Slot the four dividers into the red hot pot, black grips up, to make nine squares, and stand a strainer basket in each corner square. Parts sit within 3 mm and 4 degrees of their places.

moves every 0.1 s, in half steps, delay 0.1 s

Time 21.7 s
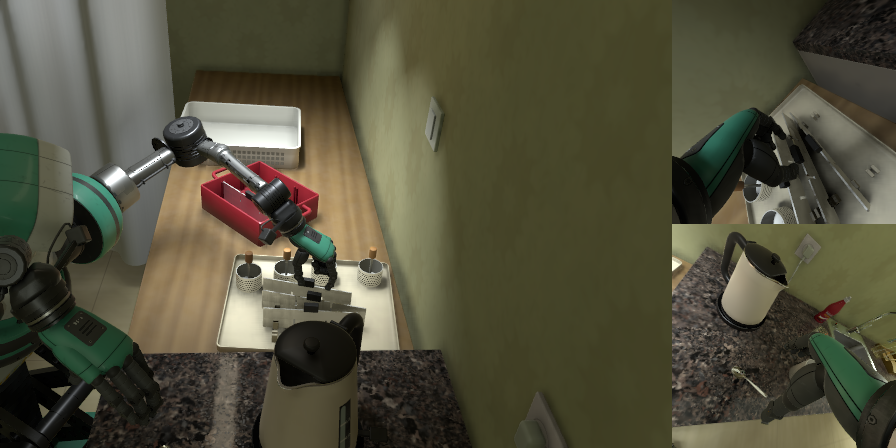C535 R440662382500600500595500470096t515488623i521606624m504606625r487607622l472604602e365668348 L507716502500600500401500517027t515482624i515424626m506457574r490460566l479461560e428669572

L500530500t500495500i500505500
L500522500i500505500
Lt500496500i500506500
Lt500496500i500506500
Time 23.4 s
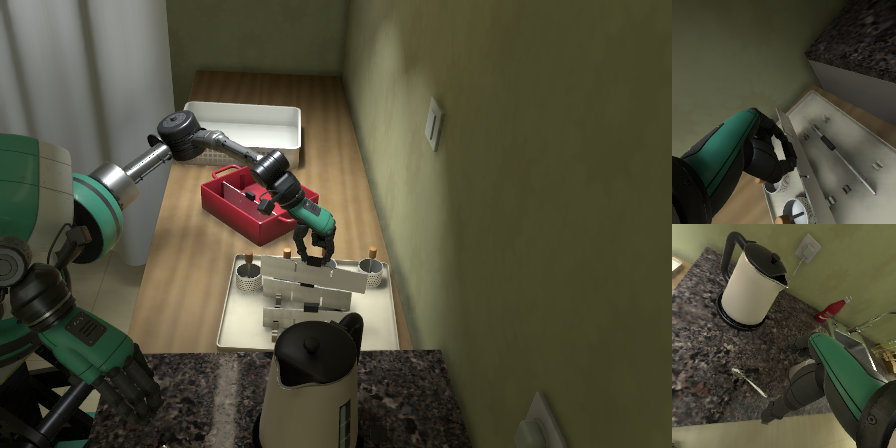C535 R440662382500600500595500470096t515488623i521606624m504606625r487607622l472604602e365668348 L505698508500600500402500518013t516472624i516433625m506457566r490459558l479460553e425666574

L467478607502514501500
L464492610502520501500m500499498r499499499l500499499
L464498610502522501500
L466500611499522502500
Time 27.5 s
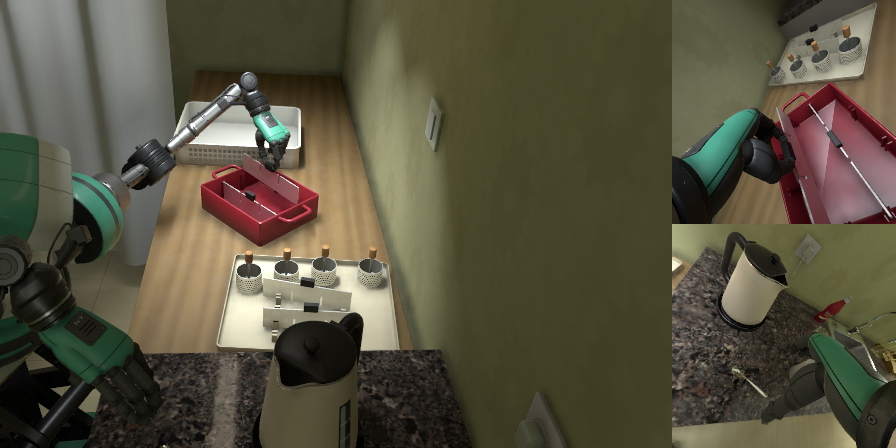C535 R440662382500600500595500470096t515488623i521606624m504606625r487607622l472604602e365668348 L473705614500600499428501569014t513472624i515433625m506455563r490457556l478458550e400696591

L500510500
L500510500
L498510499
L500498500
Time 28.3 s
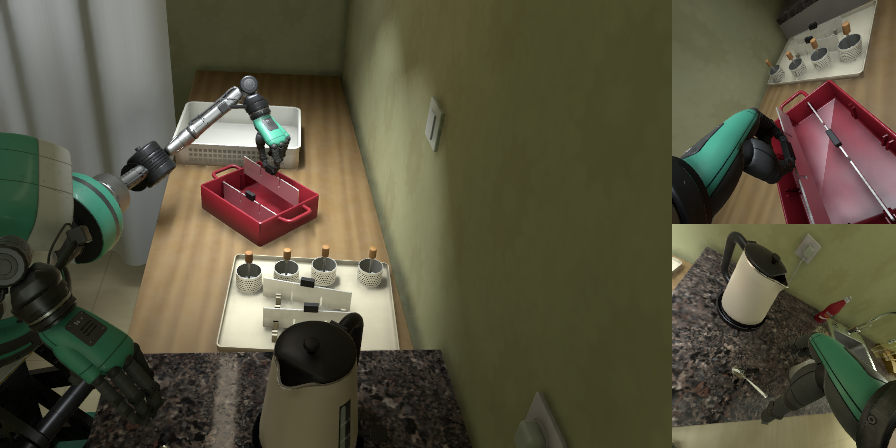C535 R440662382500600500595500470096t515488623i521606624m504606625r487607622l472604602e365668348 L473707614500600499428501569014t513472624i515433625m506455563r490457556l478458550e399697591

hold
L498498499t506460481i509544476
L498494499499498502500
L498490499499494502500
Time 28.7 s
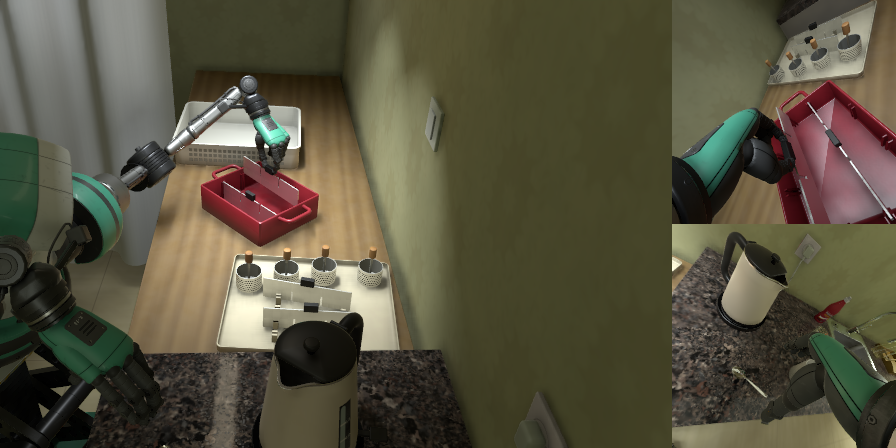C535 R440662382500600500595500470096t515488623i521606624m504606625r487607622l472604602e365668348 L473707614500600499428501569014t514472624i515432625m506455563r490457556l478458550e399698592

L498488499499494502500
L498492499500494500500
L498496499500496500500
hold
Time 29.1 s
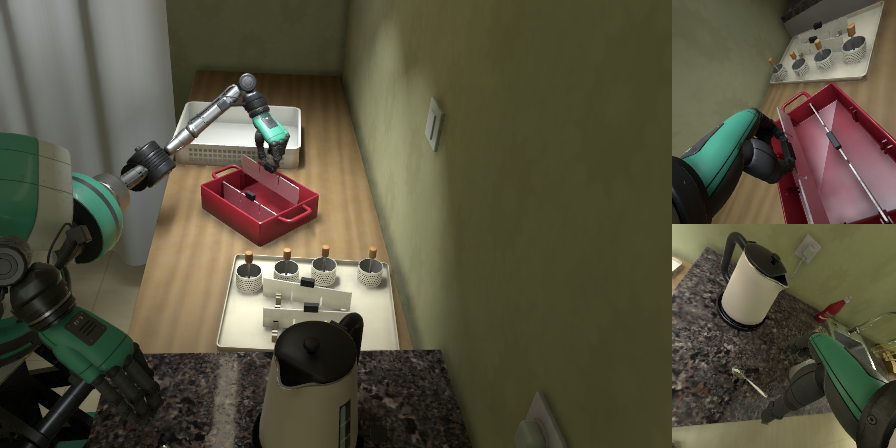C535 R440662382500600500595500470096t515488623i521606624m504606625r487607622l472604602e365668348 L473705614499600498425501566014t514472624i515432625m506455563r490457556l478458550e399697592

hold
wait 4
Lt507460481
L502500501498498499500
L501504503498496499500
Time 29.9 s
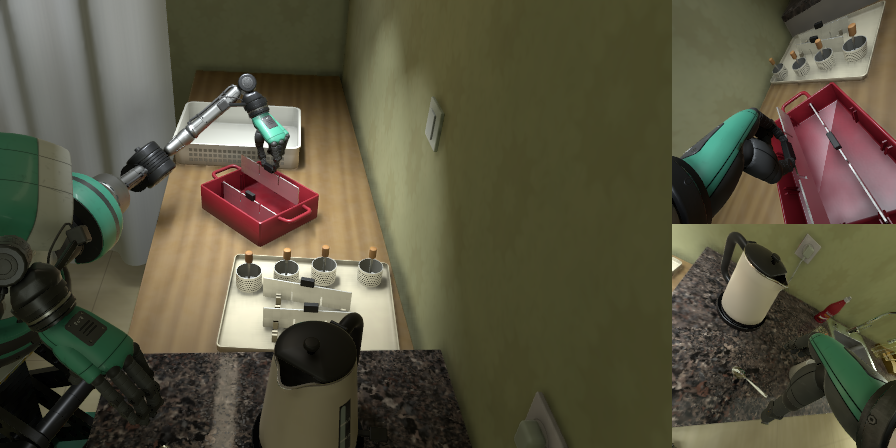C535 R440662382500600500595500470096t515488623i521606624m504606625r487607622l472604602e365668348 L473705614499600498425501566014t514472624i515432625m506455563r490457556l478458550e399698592

L499506502
L500508500
L500510500
L500510500
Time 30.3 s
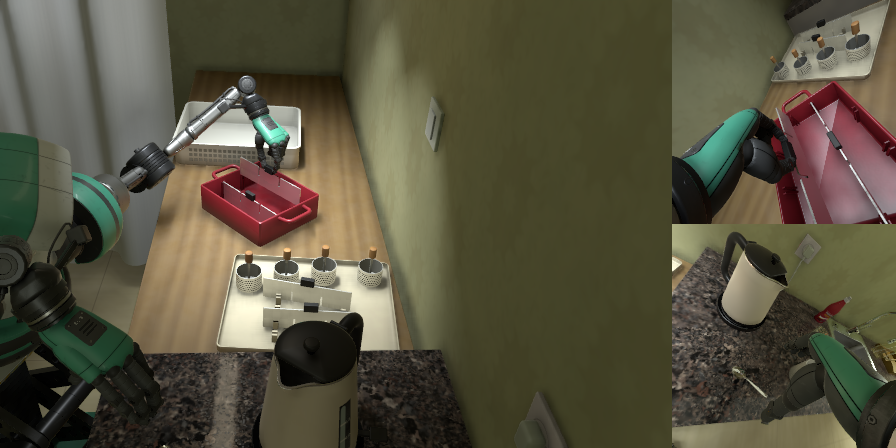C535 R440662382500600500595500470096t515488623i521606624m504606625r487607622l472604602e365668348 L473707614500600497424502565014t515472624i515433625m506455563r490457556l478458550e399699592

L500498500
hold
hold
hold
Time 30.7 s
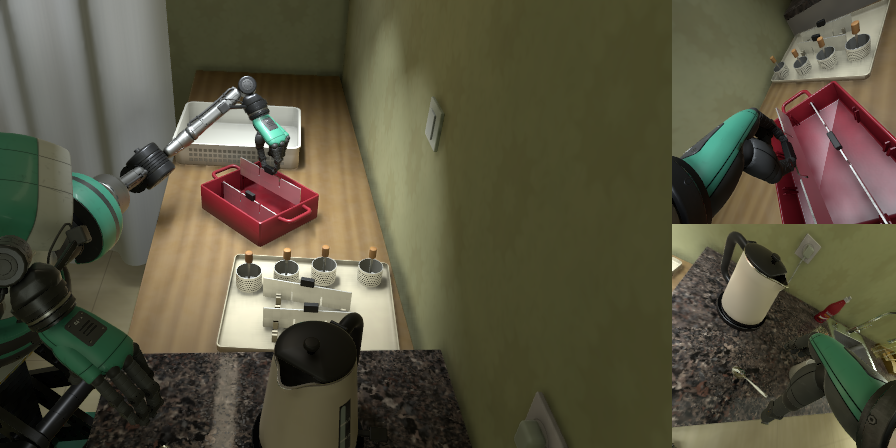C535 R440662382500600500595500470096t515488623i521606624m504606625r487607622l472604602e365668348 L473707614500600497424501565014t515472624i515433625m506455563r490457556l478458550e399699592

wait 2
L498494499500502500500
L498490499500504500500
L498488499503506499500
hold
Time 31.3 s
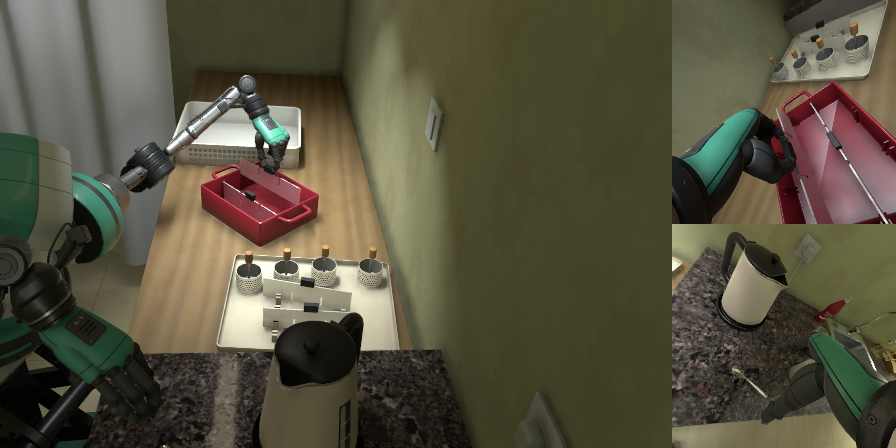C535 R440662382500600500595500470096t515488623i521606624m504606625r487607622l472604602e365668348 L473706614500600497424502565014t515472624i515433625m506455563r490457556l478458550e399698592

L500496500
L500498500500502500500
hold
hold
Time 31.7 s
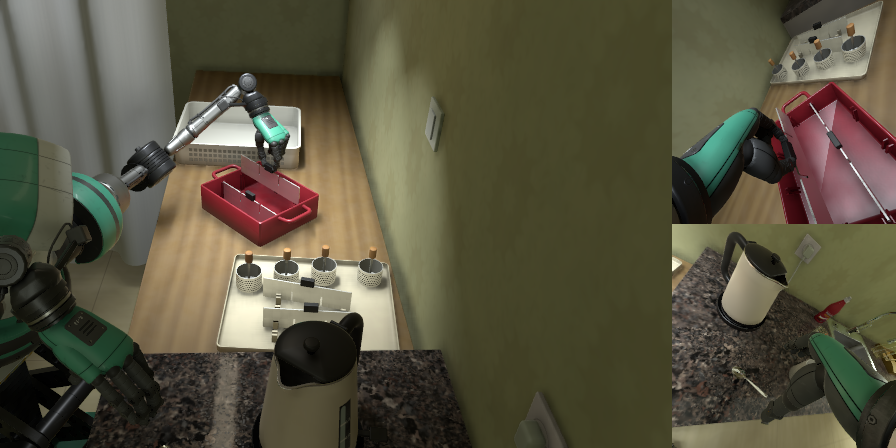C535 R440662382500600500595500470096t515488623i521606624m504606625r487607622l472604602e365668348 L473705614500600498426501567014t515472624i515433625m506455563r490457556l478458550e399697591

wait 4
L500500500500498500500
L500504500
L500508500
L500508500
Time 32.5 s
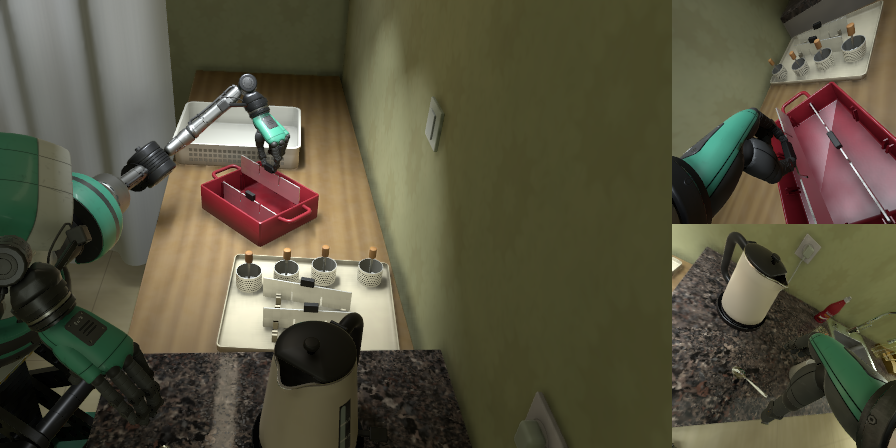C535 R440662382500600500595500470096t515488623i521606624m504606625r487607622l472604602e365668348 L473706614500600498426501567014t515472624i515433625m506455563r490457556l478458550e399698591

L500508500
L500510500
L500510500
L500506500
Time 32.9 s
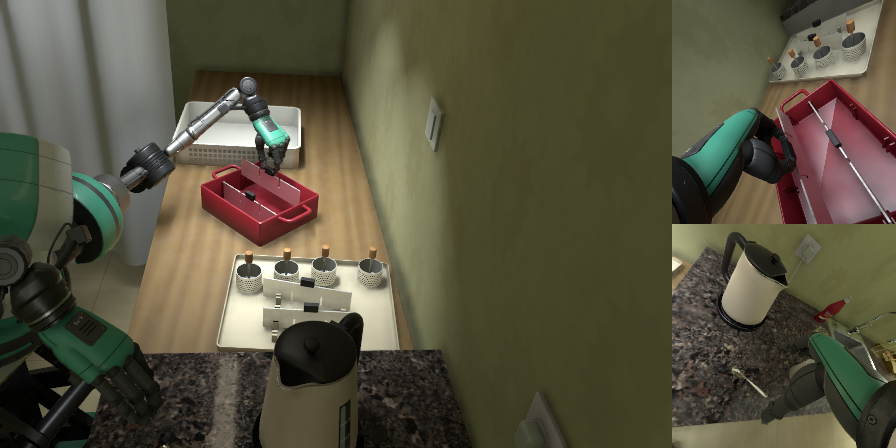C535 R440662382500600500595500470096t515488623i521606624m504606625r487607622l472604602e365668348 L473708614500600498426501567014t515472624i515433625m506455563r490457556l478458550e399699591

L498502499
hold
hold
hold
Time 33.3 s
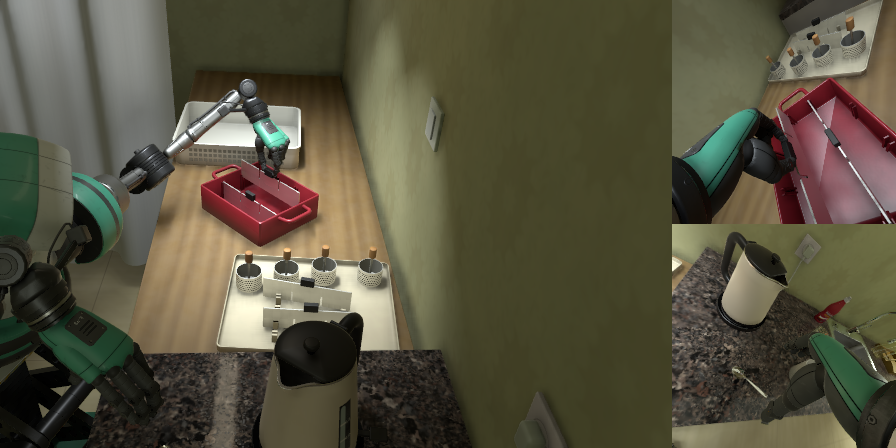C535 R440662382500600500595500470096t515488623i521606624m504606625r487607622l472604602e365668348 L473709614500600498426501567014t515472624i515433625m506455563r490457556l478458550e398700592

hold
L500510500498500499500
L500524500
L499532502
L500534500
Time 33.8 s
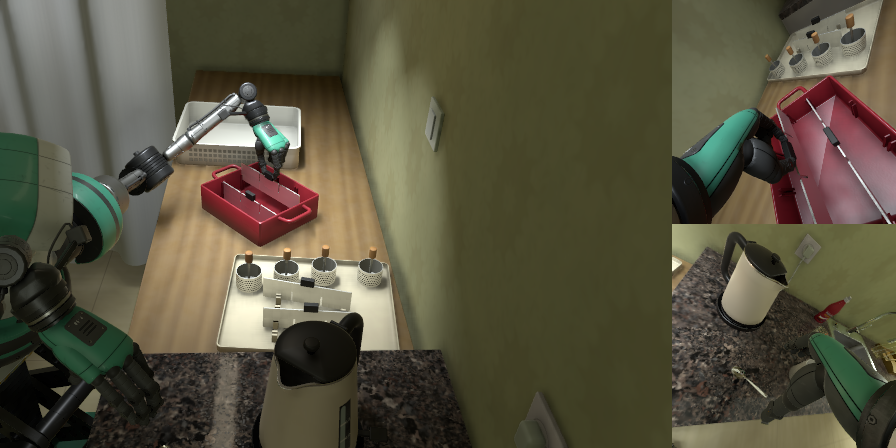C535 R440662382500600500595500470096t515488623i521606624m504606625r487607622l472604602e365668348 L473712614500600498426502567014t515472624i515433625m506455563r490457556l478458550e398701591

L500534500
L500532500
L500524500
L500514500
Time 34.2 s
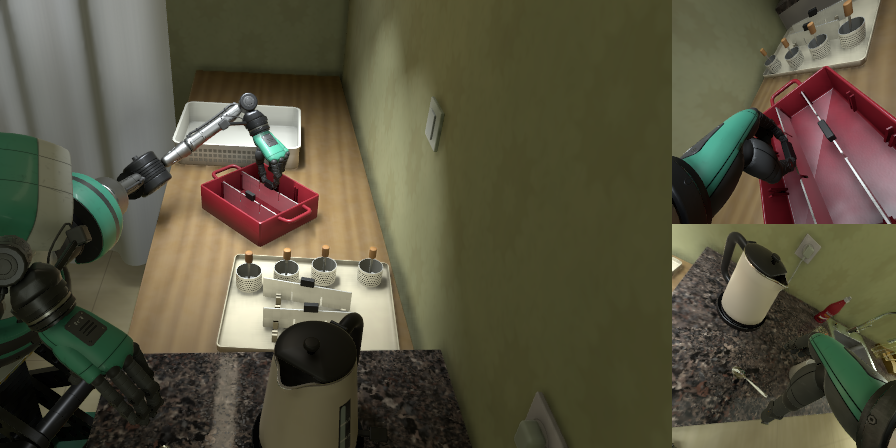C535 R440662382500600500595500470096t515488623i521606624m504606625r487607622l472604602e365668348 L473720614500600498426502567014t515472624i515433625m506455563r490457556l478458550e396705591

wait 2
L500500500
hold
Lt505469488i506535485
Lt502489497i502513497
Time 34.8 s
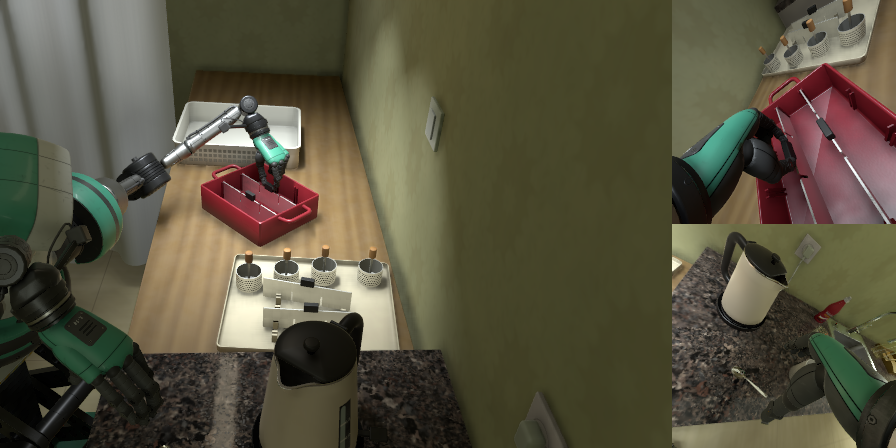C535 R440662382500600500595500470096t515488623i521606624m504606625r487607622l472604602e365668348 L473721614500600498426502567014t515472624i515433625m506455563r490457556l478458550e395706591

Lt500501500i500499500
Li500498500
Lt500501500i500498500
Lt500501500i500498500
Lt500506500i500495500m500501502r500501501l500501501
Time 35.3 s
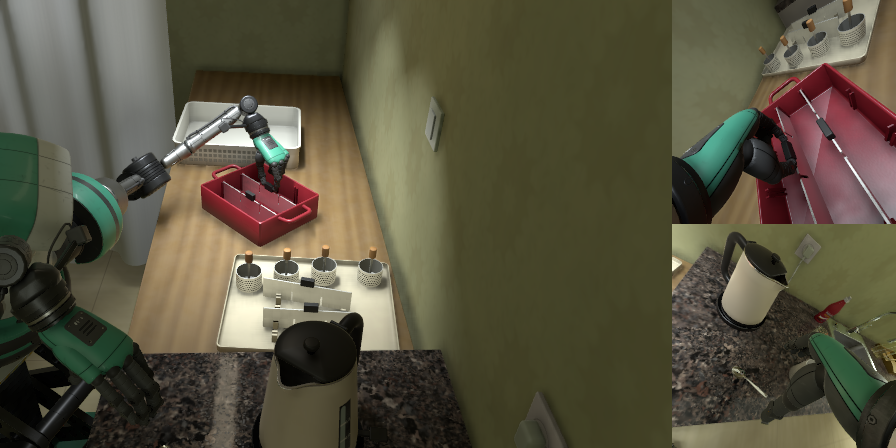C535 R440662382500600500595500470096t515488623i521606624m504606625r487607622l472604602e365668348 L473721614500600498426502567018t515475624i515430626m506455563r490457556l478458550e395706591

Lt500509500i500492500m500501505r500500503l501503503
Lt500507500i500495500m500502507r500501505l500501504
Lt500503500i500499500m500501507r500503505l501501503
Lm500500506r500502506l501500506
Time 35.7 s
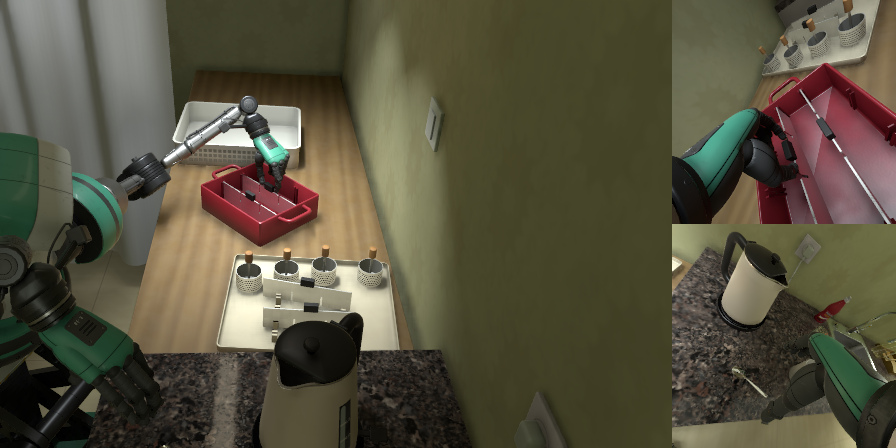C535 R440662382500600500595500470096t515488623i521606624m504606625r487607622l472604602e365668348 L473721614500600498426502567027t515481624i515424626m506456566r490457558l478460552e395706591

Lr500500503
L498494499r500499503
L498480499m500500501r500500502
L501462496
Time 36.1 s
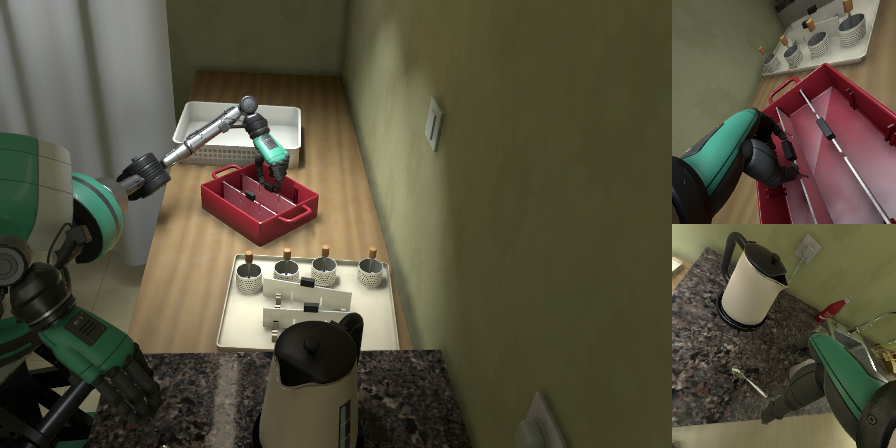C535 R440662382500600500595500470096t515488623i521606624m504606625r487607622l472604602e365668348 L473721614500600498426502567028t515483624i515424626m506456573r490459564l479461559e395706591

L507450479
L512448456499498502500r500501501
L523462425499490502500
L529478404500484500500e487516500
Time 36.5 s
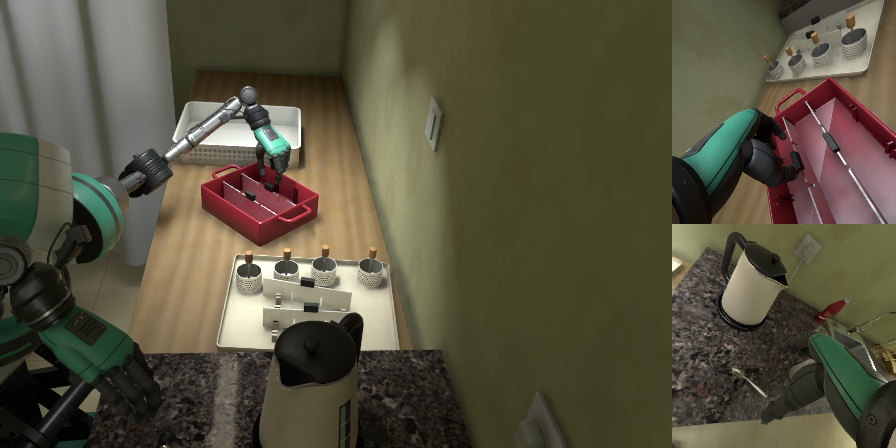C535 R440662382500600500595500470096t515488623i521606624m504606625r487607622l472604602e365668348 L474712610500600498425502566028t515483624i515424626m506456574r490459566l479460559e397703591

L531492394500482500500
L531498392500480500500
L534500391500478500500
L534500391498478499500
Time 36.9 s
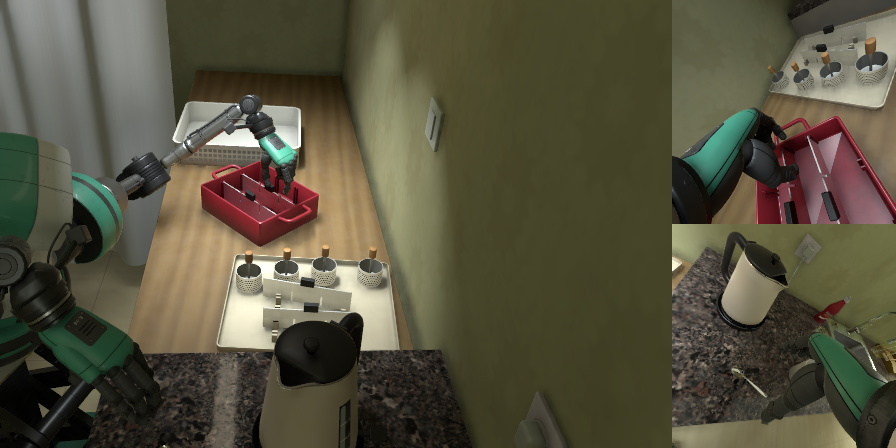C535 R440662382500600500595500470096t515488623i521606624m504606625r487607622l472604602e365668348 L481709589500600499418500557028t515483624i515424626m506456574r490460566l479460559e395706591

L534500391498480499500
L532500390500480500500
L531500392501478498500
L533500393501478498500
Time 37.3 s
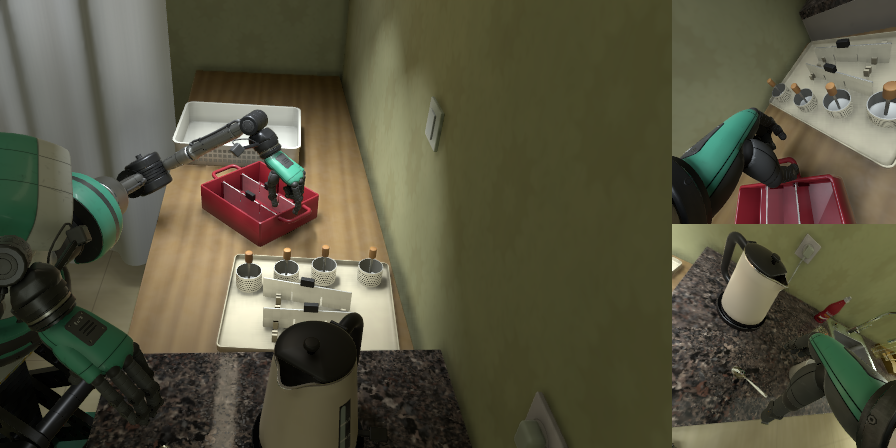C535 R440662382500600500595500470096t515488623i521606624m504606625r487607622l472604602e365668348 L487709569499600499411500545028t515483624i515424626m506456574r490460566l479460559e397704591

L534500391498480499500
L534498391500480500500
L533498393500478500500
L533500393501480498500
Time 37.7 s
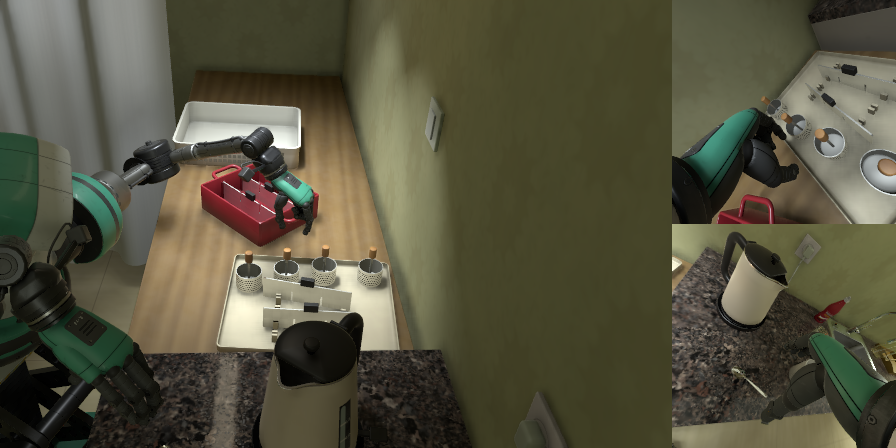C535 R440662382500600500595500470096t515488623i521606624m504606625r487607622l472604602e365668348 L493709546499600499405500531028t515483624i515424626m506456574r490460566l479460559e404692590

L530502396499484497500e553422467
L529502404498488499500e553432461
L522504427
L516504451
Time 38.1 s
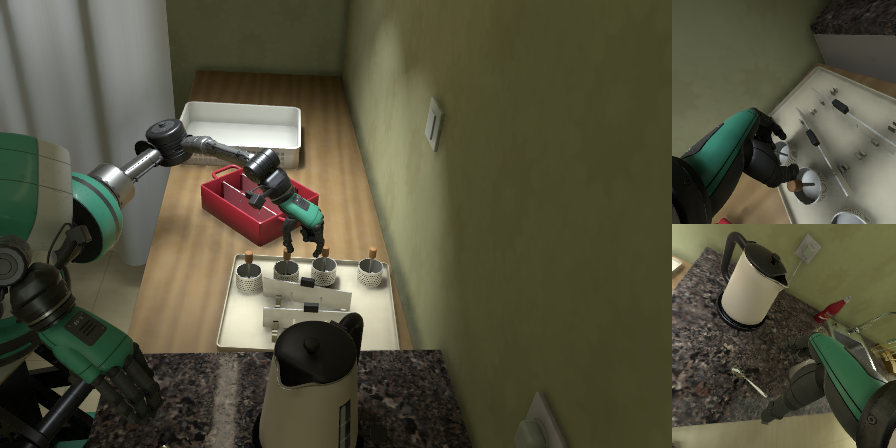C535 R440662382500600500595500470096t515488623i521606624m504606625r487607622l472604602e365668348 L500709522499600500402499517028t515483624i515424626m506456574r490460566l479460559e415675583

L509506473
L504506487
hold
hold
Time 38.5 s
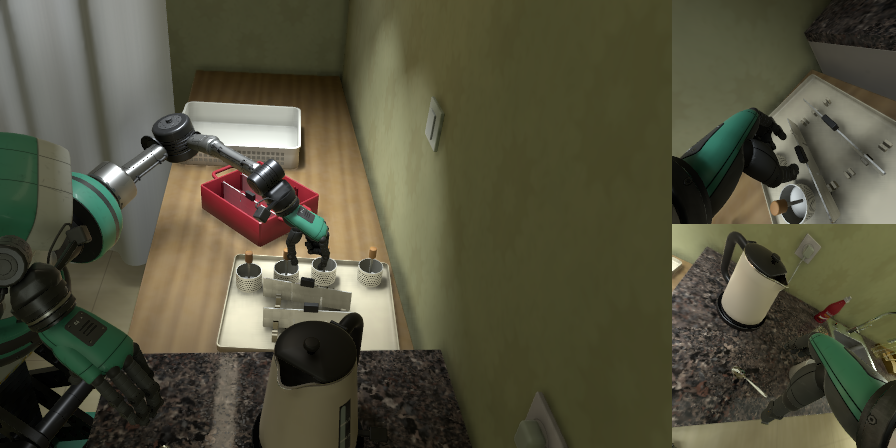C535 R440662382500600500595500470096t515488623i521606624m504606625r487607622l472604602e365668348 L503711514499600500401499517028t515483624i515424626m506456574r490460566l479460559e419671579

hold
hold
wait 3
L500518500501500498500
L501536498
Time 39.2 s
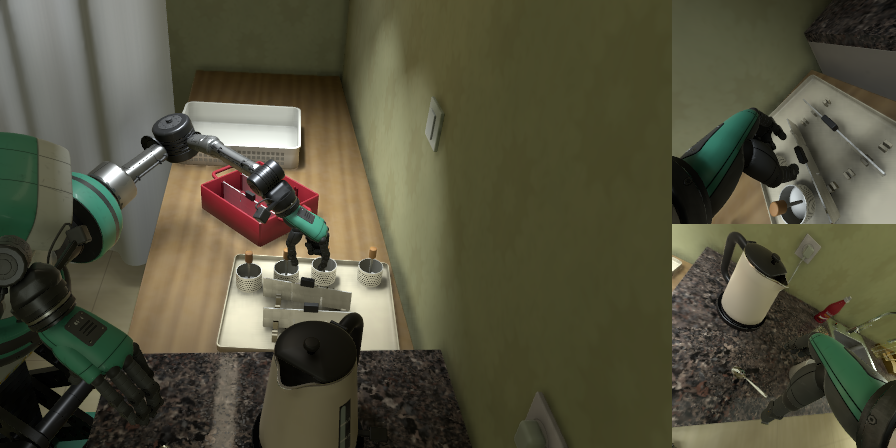C535 R440662382500600500595500470096t515488623i521606624m504606625r487607622l472604602e365668348 L503711514500600499401500517028t515483624i515424626m506456574r490460566l479460559e419671580

L501544498
L502540501t500497500i500504500
L500532500t500495500i500506500
L500522500i500506500
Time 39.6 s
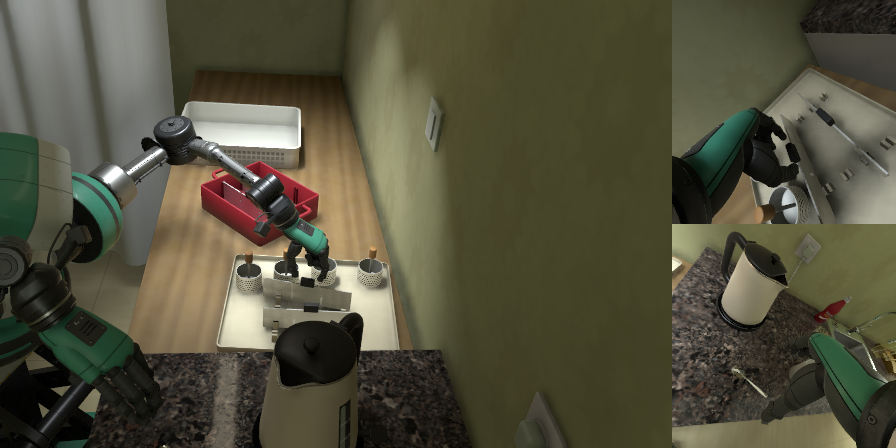C535 R440662382500600500595500470096t515488623i521606624m504606625r487607622l472604602e365668348 L503720514500600500401500517025t515482624i515426626m506456574r490460566l479460559e419673580

L498512499t500496500i500506500
Lt500496500i500506500
Li500504500
Lt500499500i500500499
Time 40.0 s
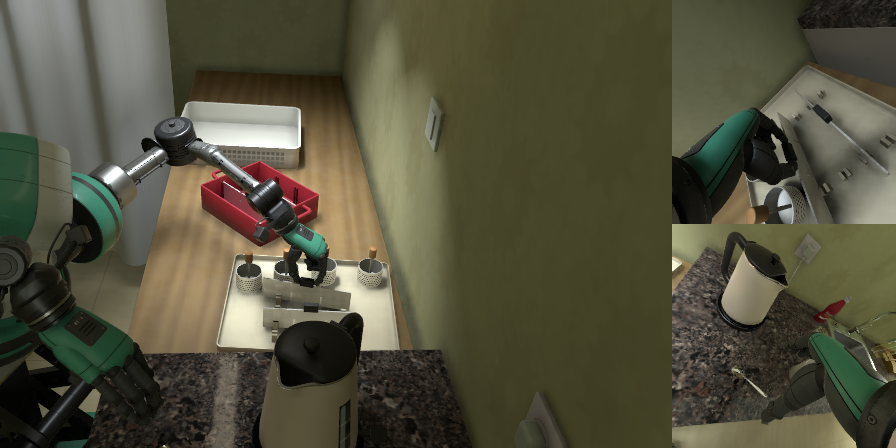C535 R440662382500600500595500470096t515488623i521606624m504606625r487607622l472604602e365668348 L503722514500600500401500517018t515477624i515432626m507456574r490460566l479460559e420674580

Lt500497499i500506498r500500499
Lt500492498i501510497m500500497r500500497l500500498
L500496500i501511498
L500484500i501509498m500500497r500500497l500500497
L500466500t501492499m500500497r500500497
L498440499m500500497r500500497l501499498
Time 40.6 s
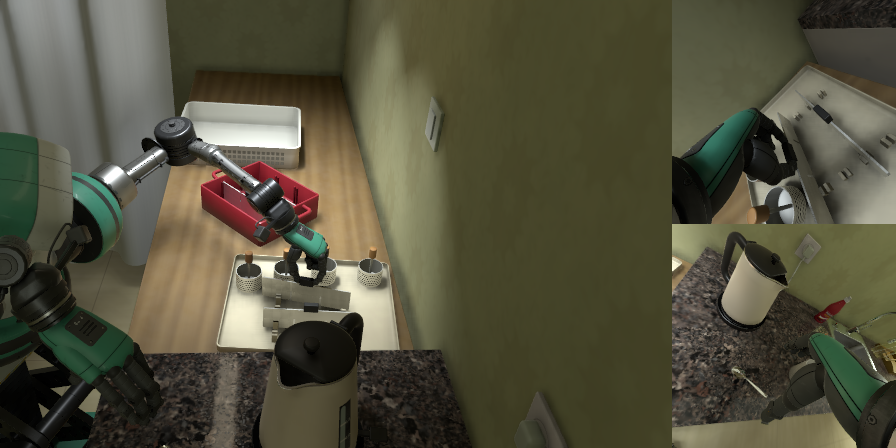C535 R440662382500600500595500470096t515488623i521606624m504606625r487607622l472604602e365668348 L503721514500600500401500517017t515477624i515434625m507456571r490460563l479460557e420673580

L497418501m500500497r500500497l501499498
L491402514
L484400529502498501500m500500497r500499497l500500498
L476414555502494501500
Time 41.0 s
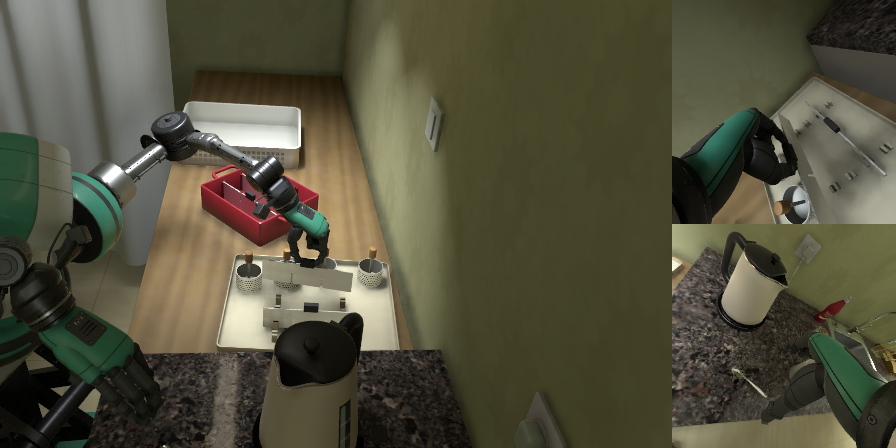C535 R440662382500600500595500470096t515488623i521606624m504606625r487607622l472604602e365668348 L503708514500600500401500517017t515477624i515434625m507456568r490460560l479460555e419669580

L466436577500490500500m500500497r500499497l500500498
L459466594500478500500
L454486601500468500500t500491498m500499498r499499498l500499498
L453496605500462500500
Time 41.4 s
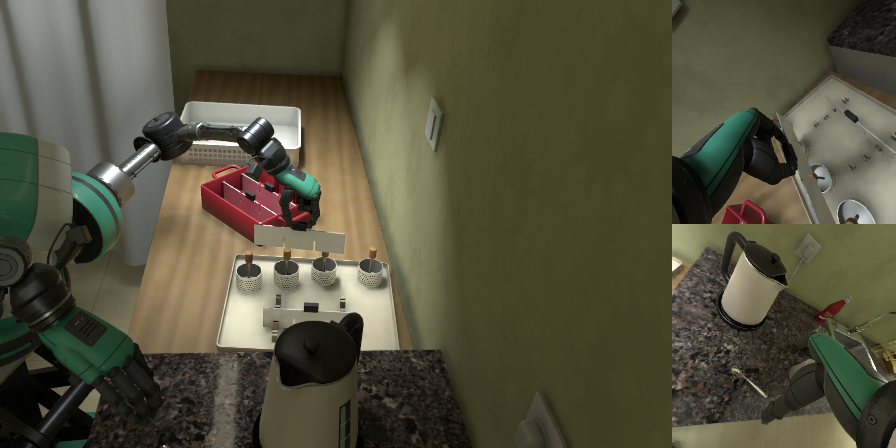C535 R440662382500600500595500470096t515488623i521606624m504606625r487607622l472604602e365668348 L496692530501600500400501508017t515477624i515434625m507456564r490459557l479459552e412674585

L453500605500460500500
L454500603501460503500m500499499r500498500
L454500603501460503500
L455500605501460503500e474554508
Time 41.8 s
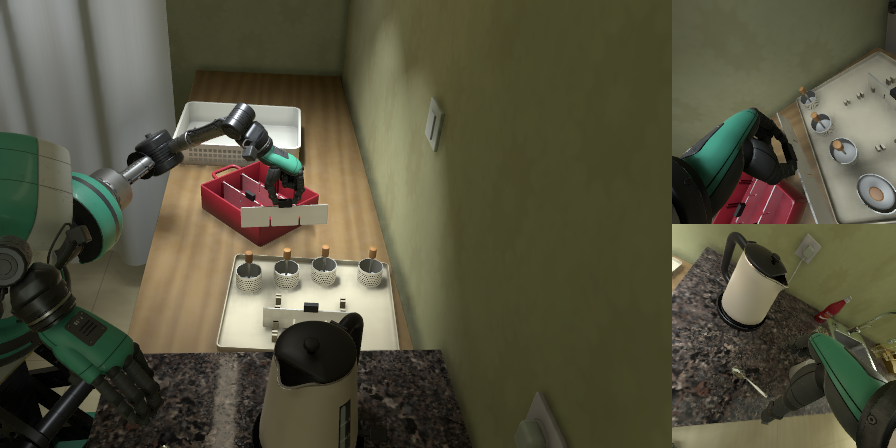C535 R440662382500600500595500470096t515488623i521606624m504606625r487607622l472604602e365668348 L487691551501600499402501481017t515477624i515434625m507455563r490458556l478459551e405689590

L455500605502460501500
L453502605502460501500
L453498605502460501500
L453500605501460503500e479528501
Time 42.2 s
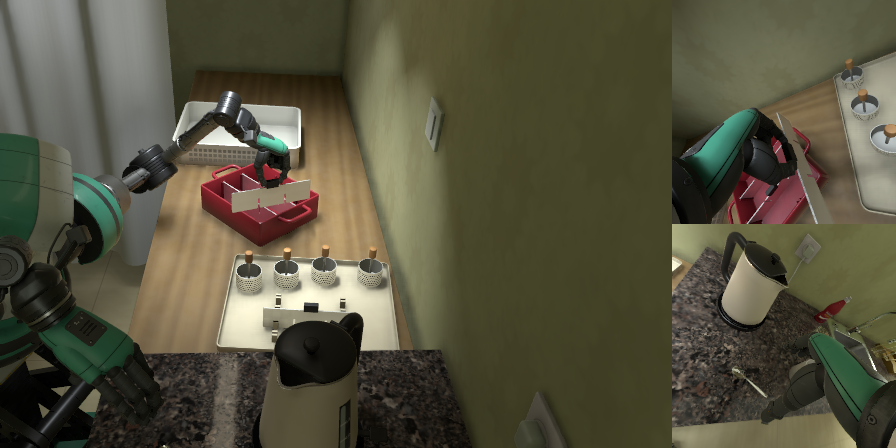C535 R440662382500600500595500470096t515488623i521606624m504606625r487607622l472604602e365668348 L477691573501600499411501454018t515477624i515434625m507454563r490457556l478459551e400701591

L455500605501462503500e466514506
L455504605502466501500e458510507
L455506603502470501500e463512505
L457518599502482501500e464524501
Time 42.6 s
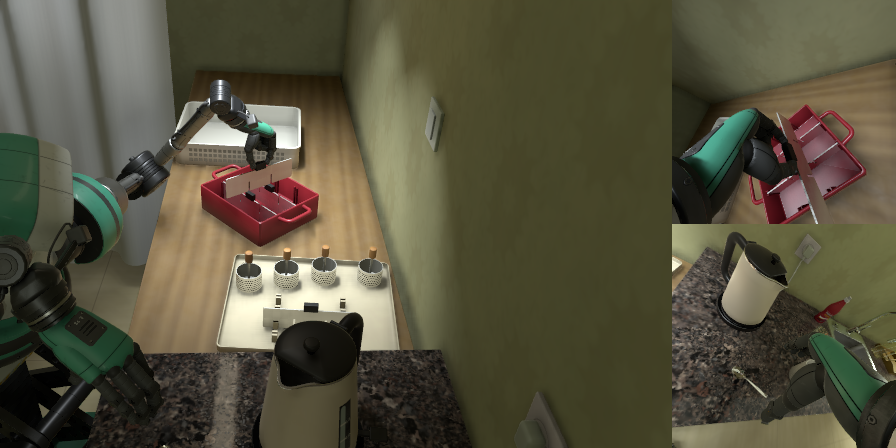C535 R440662382500600500595500470096t515488623i521606624m504606625r487607622l472604602e365668348 L468692595500600499426500433018t515477624i515434625m507454563r490457556l478459551e394705592

L462528589502492501500
L474534561
L485530533
L494524513
